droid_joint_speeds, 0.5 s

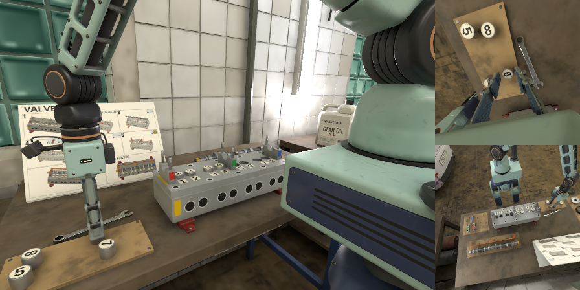R joints -54 51 -9 94 12 36 -52, 387 391 873, 0 0 -100, 100 0 0, 40. Torso joints 440. Base. Camera -89 393 1159, 81 -52 -27, -53 -85 2

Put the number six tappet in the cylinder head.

[0.00, 0.02, 0.00, -0.01, 0.00, -0.01, 0.00, 0.83, 0.000, 0.000, 0.000, 0.000]
